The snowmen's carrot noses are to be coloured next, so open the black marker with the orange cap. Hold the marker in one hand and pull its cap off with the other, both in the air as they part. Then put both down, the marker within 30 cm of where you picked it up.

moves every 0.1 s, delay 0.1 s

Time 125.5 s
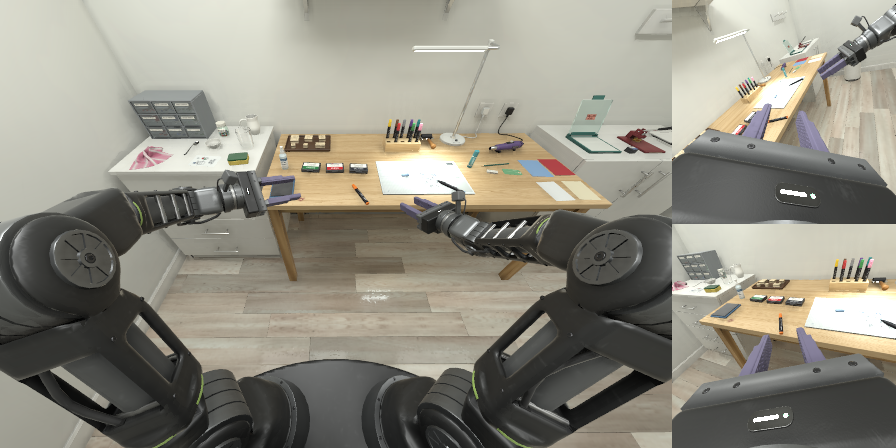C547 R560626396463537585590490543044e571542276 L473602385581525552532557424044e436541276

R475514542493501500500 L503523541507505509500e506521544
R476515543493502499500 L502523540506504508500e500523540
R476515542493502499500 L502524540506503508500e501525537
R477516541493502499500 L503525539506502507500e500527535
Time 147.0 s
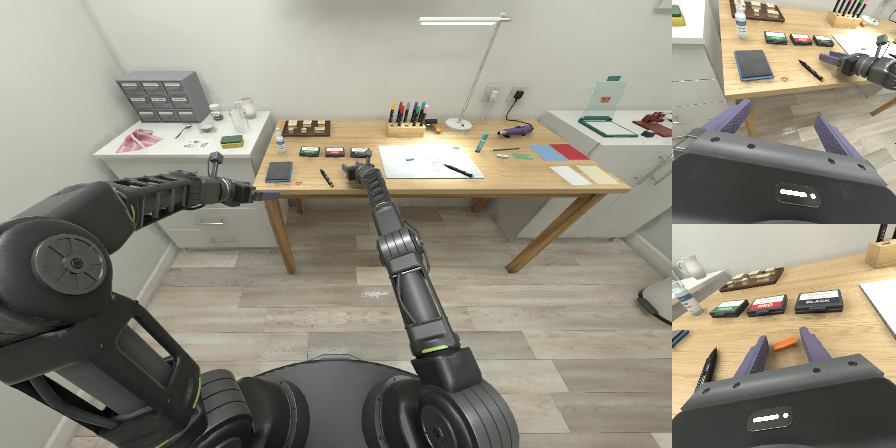C547 R517643477474536590596500528054e539608332 L441617400533560573591500459110e435541275

hold
R501498498500500500497
hold
R500499498500500500497
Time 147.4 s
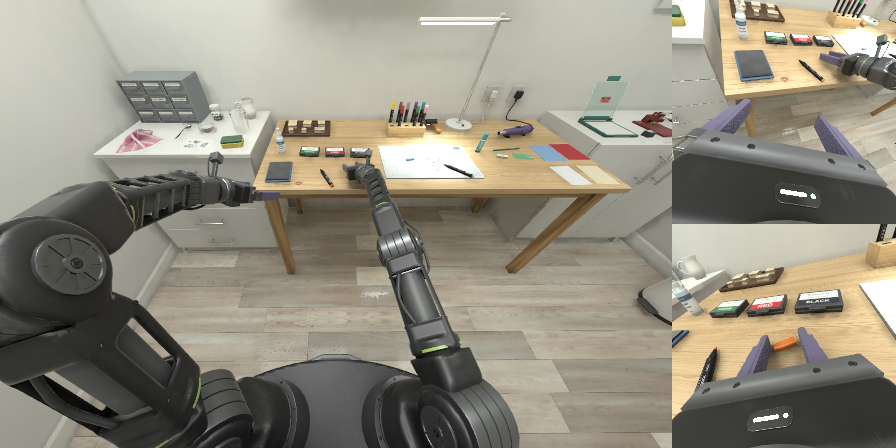C547 R517643477474536590596500528048e539608332 L441617400533560573591500459110e435541275

hold
R500499499500500500497
hold
R501500498500500500497
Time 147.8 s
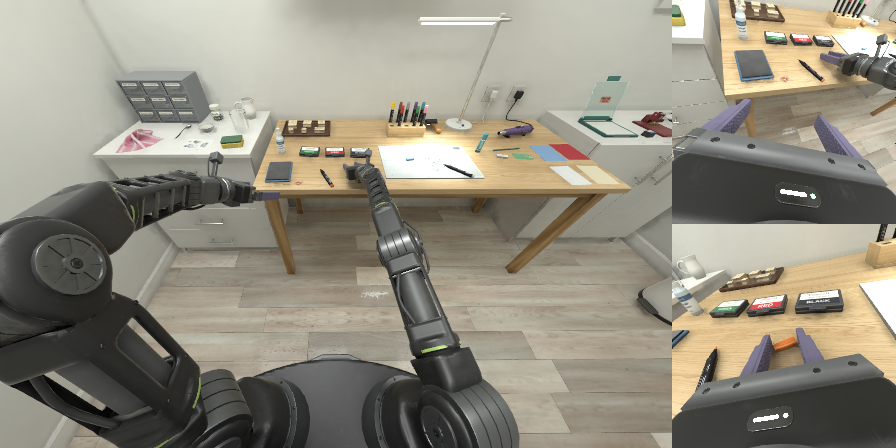C547 R517643477474536590596500528042e539609332 L441617400533560573591500459110e435541275

hold
R500498498501500500497
hold
R501499498500500500497
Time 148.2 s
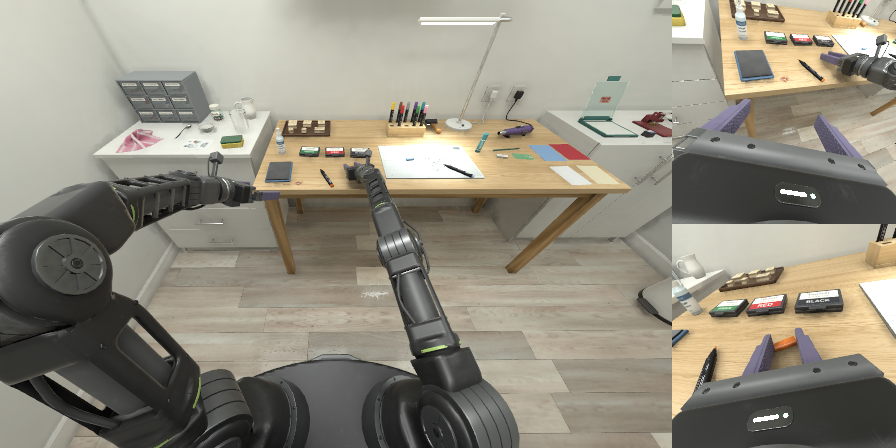C547 R517644477474536590596500528038e539608332 L441617400533560573591500459110e435541275

hold
hold
hold
R503486494
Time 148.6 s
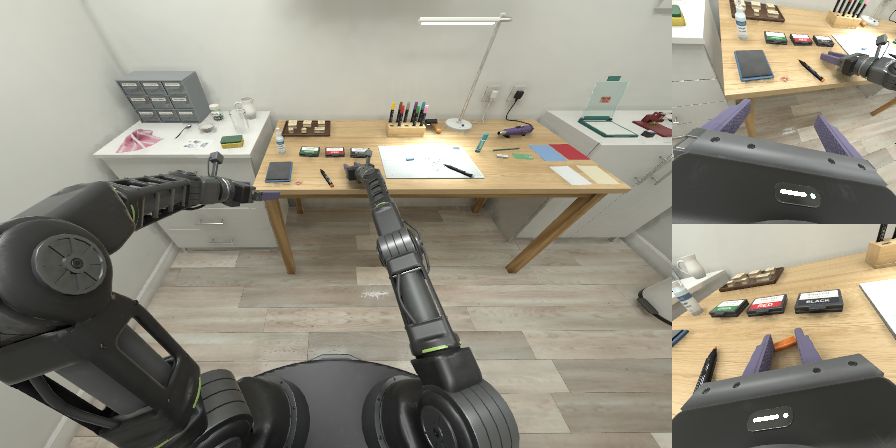C547 R517644477474536590596500528038e539608332 L441617400533560573591500459110e435541275

R505475488
R505474480e496448488
R506482476e498452486
R504490482
